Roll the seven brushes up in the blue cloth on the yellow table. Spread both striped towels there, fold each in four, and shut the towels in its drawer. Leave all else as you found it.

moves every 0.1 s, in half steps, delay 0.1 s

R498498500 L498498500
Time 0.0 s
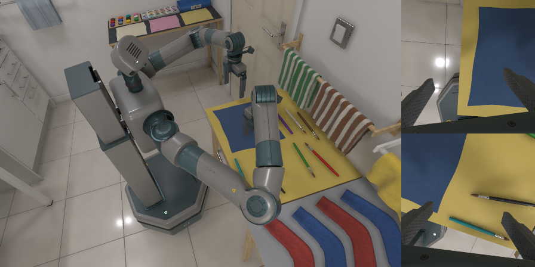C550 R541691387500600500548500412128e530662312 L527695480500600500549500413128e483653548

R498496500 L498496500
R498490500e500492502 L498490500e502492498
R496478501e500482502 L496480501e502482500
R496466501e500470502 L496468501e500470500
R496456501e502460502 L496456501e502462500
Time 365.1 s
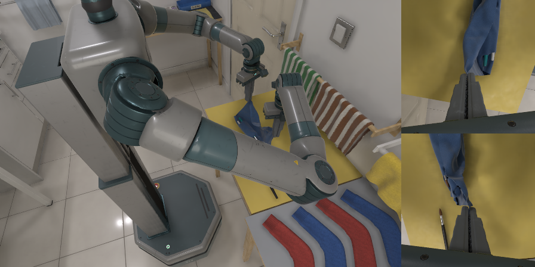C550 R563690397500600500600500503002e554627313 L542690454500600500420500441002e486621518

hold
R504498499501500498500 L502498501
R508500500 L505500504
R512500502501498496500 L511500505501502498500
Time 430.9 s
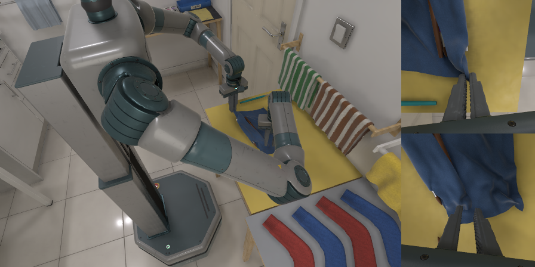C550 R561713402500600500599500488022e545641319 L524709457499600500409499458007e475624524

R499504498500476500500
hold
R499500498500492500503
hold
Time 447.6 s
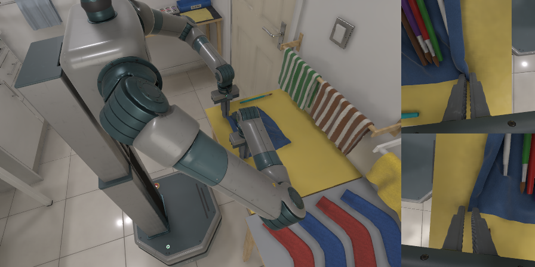C550 R531717389500600500596500529020e538646305 L515717455500600500405500468007e470628524

R500498500
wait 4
R498496499
R498488499
R499478502
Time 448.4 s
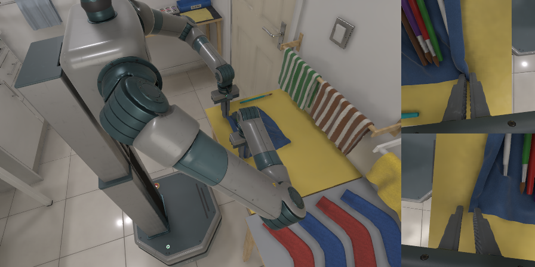C550 R531717389500600500596500529020e539645305 L515717456500600500405500468007e470628524

R500468508501498498500
R502462515500496500500
R504458528500494500500
R507460538500494500500
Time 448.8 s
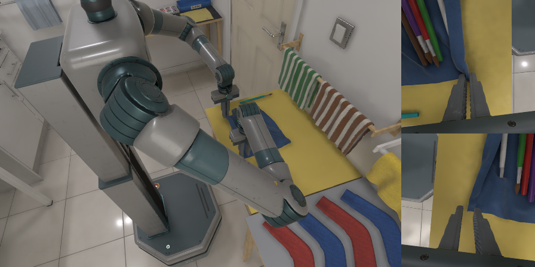C550 R531713390500600500595500530020e540644306 L515717455500600500405500468007e470628525

R510462549500494500500
R510470555500494500500
R511474562500494500500
R510480564500494500500
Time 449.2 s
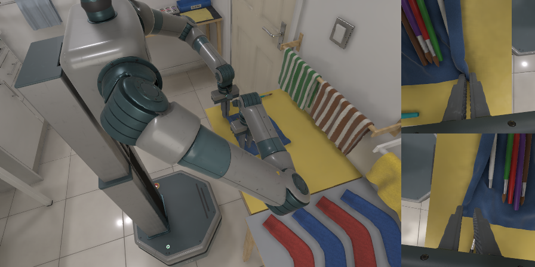C550 R533707398500600500594500533020e543643313 L515717456500600500405500468007e470628524

R510488564500494500500
R510492564
R510496557501494498500
R507500552
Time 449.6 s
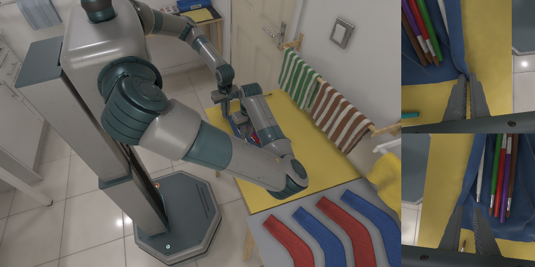C550 R535705409500600500593500536020e545642325 L515717456500600500405500468007e470628524

R503504545
R502504536502496501500
R501504523
hold
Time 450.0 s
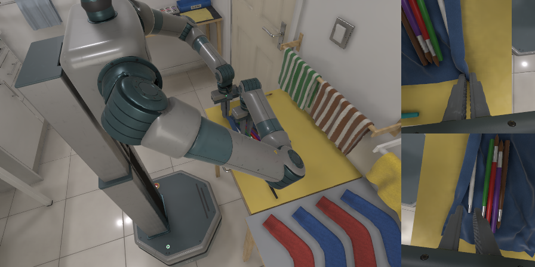C550 R535706415500600500592500538020e545642331 L515717456500600500405500468007e470628524

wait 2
R498498499
hold
R498500499500500500503
R498506499
